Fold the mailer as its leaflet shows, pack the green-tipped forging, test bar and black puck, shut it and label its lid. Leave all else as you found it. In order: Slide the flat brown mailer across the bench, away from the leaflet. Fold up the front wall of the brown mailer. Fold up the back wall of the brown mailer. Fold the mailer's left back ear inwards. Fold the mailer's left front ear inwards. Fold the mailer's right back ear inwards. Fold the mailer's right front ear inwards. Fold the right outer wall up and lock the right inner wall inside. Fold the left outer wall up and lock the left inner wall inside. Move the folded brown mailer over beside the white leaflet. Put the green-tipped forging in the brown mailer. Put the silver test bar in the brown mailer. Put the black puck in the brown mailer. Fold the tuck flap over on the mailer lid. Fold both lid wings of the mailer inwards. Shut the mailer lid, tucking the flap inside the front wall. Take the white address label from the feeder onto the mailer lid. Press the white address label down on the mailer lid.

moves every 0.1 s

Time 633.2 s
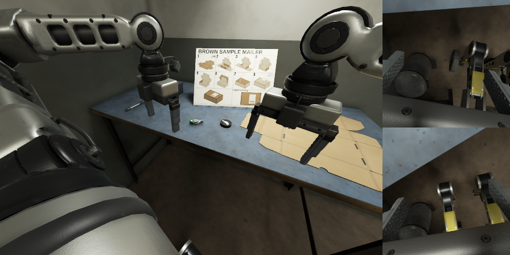C538 R547560306500600500573500432110e588517248 L476560332500600500573500432110e406508314 E543537

hold
R500498500 L500498500
R500494500e500494500 L500494500e500494500
R500489500e500488500 L500489500e500488500
R500484500e500483500 L500484500e500483500
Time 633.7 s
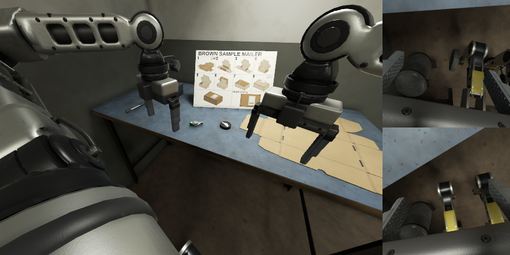C538 R547560306500600500573500432110e588517248 L476559332500600500573500432110e406509314 E543537

R500479500e500480500 L500479500e500480500
R500474500e499477500 L500474500e500477499
R500475500e499478500 L500476500e500478499
R500478500e500480500 L500479500e500480500
R500480500e500480500 L500480500e500480500
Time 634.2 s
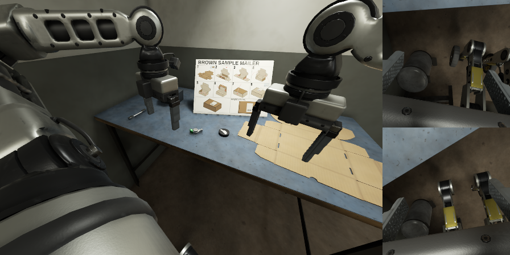C538 R547558306500600500573500432110e587517248 L476558332500600500573500432110e406508314 E543537

R500482500e500480500 L500481500e500480500
R500481500e500480500 L500481500e500480500
R500479500e500480500 L500479500e500480500
R500480500e500480500 L500480500e500480500
R500481500e500480500 L500480500e500480500
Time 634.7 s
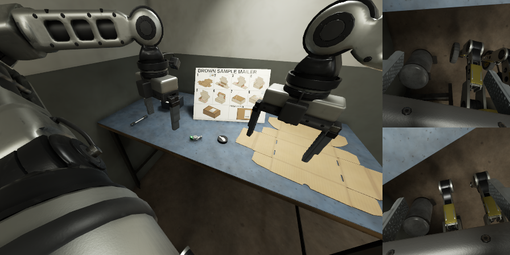C538 R547558306500600500573500432110e587517248 L476558332500600500573500432110e406508314 E543537

R500481500e500481500 L500481500e500480500
R500481500e500481500 L500481500e500481500
R500481500e500481500 L500481500e500481500
R500481500e500480500 L500481500e500481500
R500481500e500481500 L500482500e500481501
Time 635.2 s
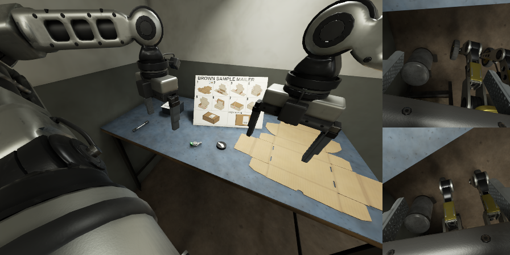C538 R547558306500600500573500432110e587517248 L476558332500600500573500432110e406508314 E543537

R500480500e500480500 L500481500e500480501
R500479500e500479500 L500479500e500479500
R500480500e500480500 L500479500e500479500
R500484500e501482500 L500483500e500481501
R500489500e501486500 L500489500e500486502
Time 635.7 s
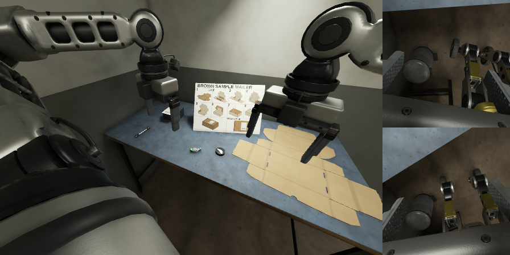C538 R547560306500600500573500432110e587518248 L476559332500600500573500432110e406508314 E543537

Re501493500 Le500493501
hold
hold
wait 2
R500499500
R501500500
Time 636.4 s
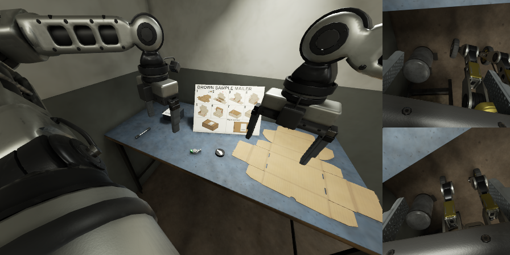C538 R547561306500600500573500432110e588517248 L476560332500600500573500432110e406508314 E543537

R502502499500499501500
R505505498501497503500e508510496
R508507497502496504500e513518493
R511510496503495505500e516525491
R514513494504494506500e519531487
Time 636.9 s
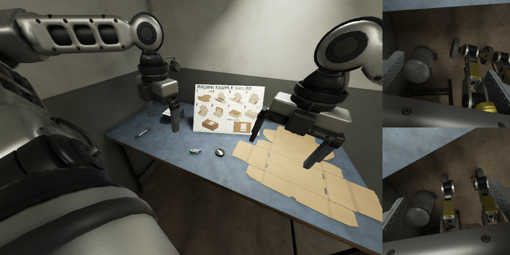C538 R550563305494600503577506436110e593524245 L476560332500600500573500432110e406508314 E543537

R519515492505494506500e521536482
R524518491506495505500e520541478 Le499500500
R528520489507496504500e518544475
R532522485508497503500e517545468
R535524481508498502500e515544462
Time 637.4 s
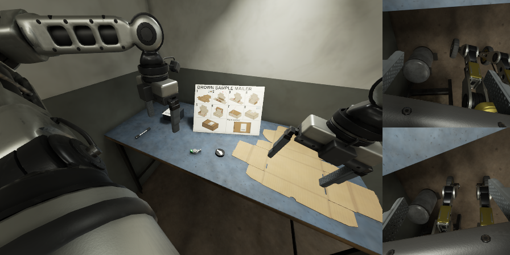C538 R564574299485598514581521445110e603547232 L476560332500600500573500432110e406508314 E543537

R538526478507500500500e511542459
R539526475506501497500e506539459
R540525471505502494500e503534457
R539523469504503493500e501528457
R536521467502503492500e498523460
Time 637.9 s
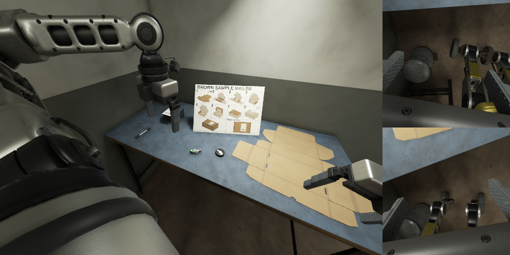C538 R585587285491596525581522446110e607566208 L476560332500600500573500432110e406508314 E543537

R532518467500502491500e497518462
R527514470500502491500e497512466
R523511474499502492500e497508472
R517508479499501494500e497505478
R512505485499501495500e497503485
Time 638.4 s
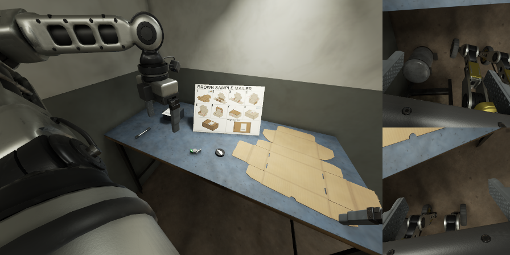C538 R599594269506596526582510443110e605573191 L476560332500600500573500432110e406508314 E543537

R507502491e498502492
R502501496
hold
hold
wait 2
L500501502
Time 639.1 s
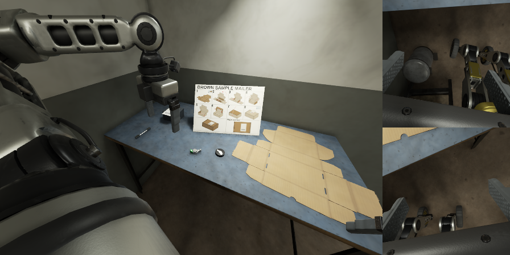C538 R601595267509596525582507443110e604573189 L476560332500600500573500432110e406508314 E543537

L500504505500499499500
L500508507500499497500e497517505
L501511510500499497500e496525509
L502515512500498497500e498528511
L505518513501498496500e500533512
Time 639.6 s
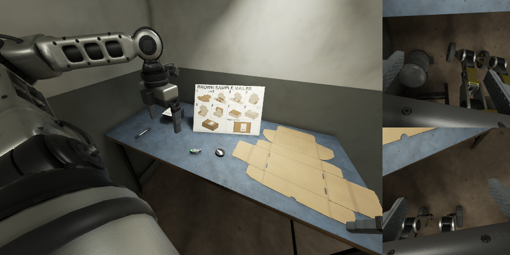C538 R601595267509596525582507443110e604573189 L476565337505600500575496434110e404517318 E543537

L508521513501498495500e501537512
L511525513500499495500e505542514
L516527512500500496500
L521528510501500496500e515546515
L526529508501500496500e520544514
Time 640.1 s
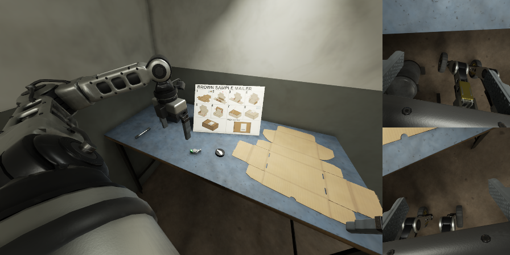C538 R601595267509596525582507443110e604573189 L485580343514599501575490435110e408541325 E543537

L531527504502502497500e525543514
L535525501502503497500
L538522499503503497500
L540519496503504497500
L541515493504505497500
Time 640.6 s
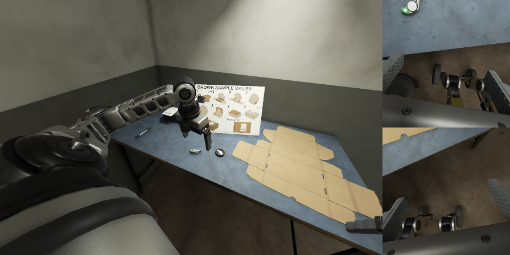C538 R601595267509596525582507443110e604573189 L505592343519598504570489430110e425562332 E543537

L539511491504504498500
L536508490504504498500
L532505490504504498500e531517502
L527503491504504498500e527514500
L522501493503503498500
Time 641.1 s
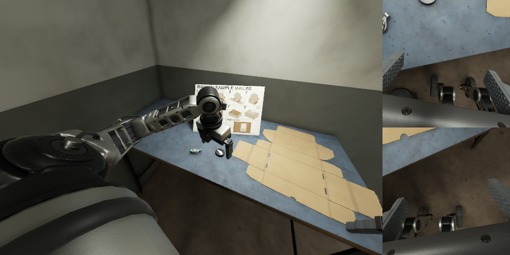C538 R601595267509596525582507443110e604573189 L523595338523597510564492424110e443572334 E543537

L515500495502502499500
L507500497
L502500498
hold
L500500500
hold
E497501
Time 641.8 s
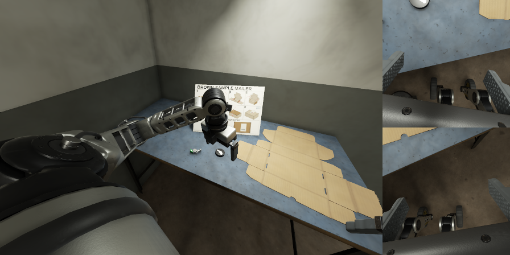C538 R601595267509596525582507443110e604573189 L526595336523597511563493423110e448573334 E543537

E480505
E450514
E416523
E390530
E380532
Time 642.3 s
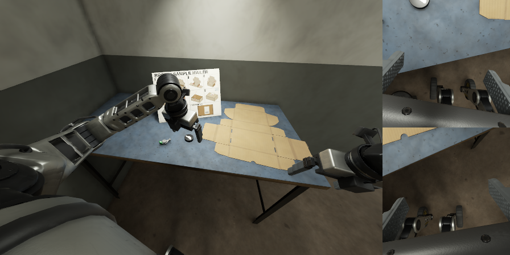C544 R581593302499596526597507476110e612571230 L486593340518597518587493451110e414571310 E522543

E387530
E411524
L500500500501500500500 E446514
hold
hold
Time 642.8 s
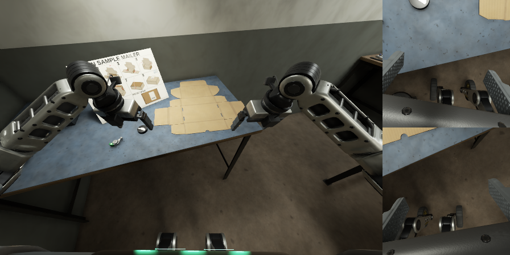C549 R549591329490596524599507513110e604570273 L446591329510596524599493486110e390569274 E500549

hold
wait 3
B500500499
B500500494
B500500486
B500500475
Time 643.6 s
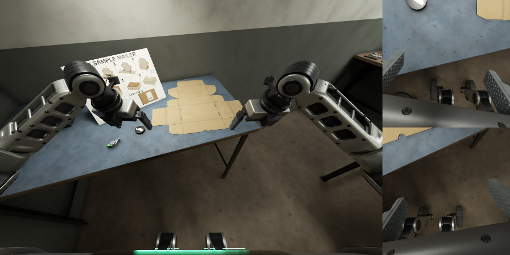C549 R548591329490596524599507513110e604570274 L446591329510596524599493487110e390569274 E500549

R501500500 L501500500 B500500465
B500500456
B500500448
B500500441
R501500500 L501500500 B500500435
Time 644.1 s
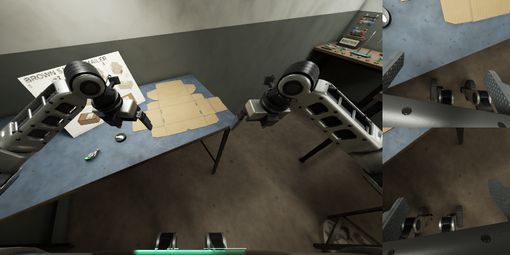C549 R549591329490596524599507513110e604570274 L446591329510596524599493487110e390569274 E500549

B500500429
B500500425
B500500422
L500500501 B500500420
B500500419
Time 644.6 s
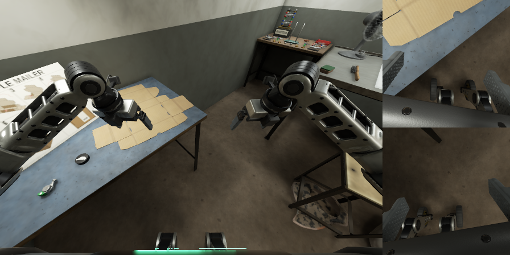C549 R549591329489596524599507513110e604569274 L446591329510596524599493487110e390569274 E500549

B500500421
B500500423
B500500426
B500500430
B500500436
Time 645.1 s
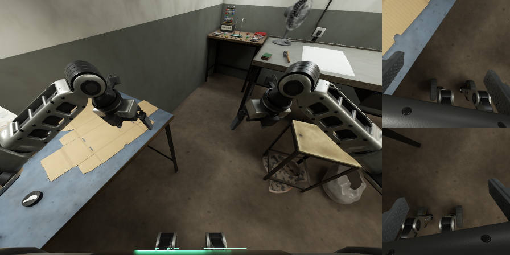C549 R549591329489596524599507513110e604569274 L446591329510596524599493487110e390569274 E500549

B500500443
L499500499 B500500451
B500500460
R499500500 B500500469
B500500478
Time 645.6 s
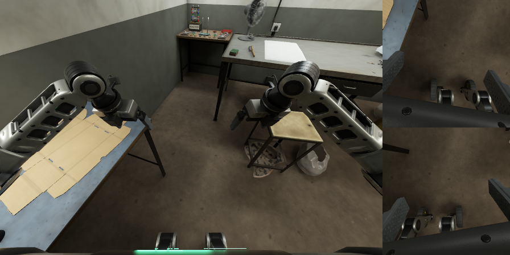C549 R549591329489596524599507514110e604570274 L446591329510596524599493487110e390569274 E500549

B500500488
R499500500 L499500500 B503500496
B511500500
B524500501
B538500500
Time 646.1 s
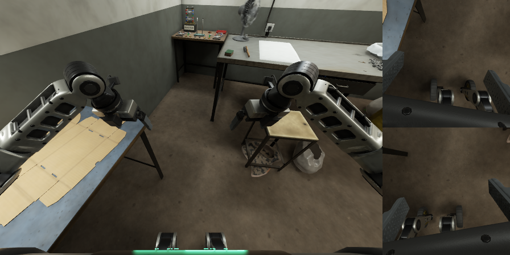C549 R548591329490596525599507514110e604570275 L446591329510596525599493487110e390569275 E500549

B549500500
B557500500
B561500500
L500500500 B562500500
B559500501
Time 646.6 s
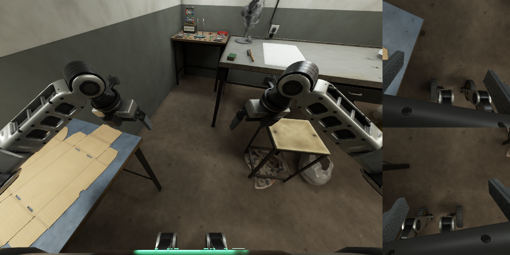C549 R548591329490596524599507513110e604570274 L446591329510596524599493487110e390569274 E500549

B554500501
B545500500
B535500500
B522500500
R500499499
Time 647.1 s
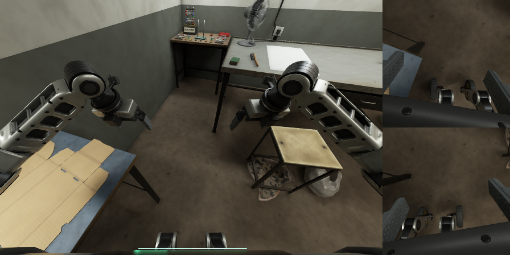C549 R548592329490597524599507513110e604570273 L446592329510597524599493487110e390569273 E500549

B500500504
B499500512
B500500520
L499501501 B500500528
B500500536
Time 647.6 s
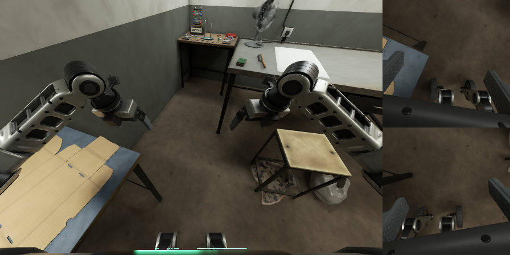C549 R548591329490596524599507513110e604570274 L446591329510596524599493487110e390569274 E500549

R499500500 B501500543
B501500550
B500500556
L499500499 B500500562
B500500568
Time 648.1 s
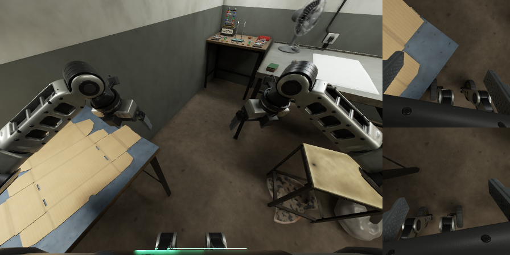C549 R548591329490596524599507513110e604570274 L446591329510596525599493487110e390569274 E500549

B500500572
R499500500 B500500576
B500500578
B500500581
B500500582
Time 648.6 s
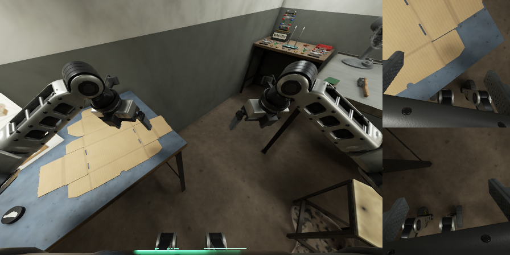C549 R548592329490597524599507513110e604570274 L445591329510596525599493487110e390569273 E500549

B500500583
B500500582
B500500581
B500500579
B500500576
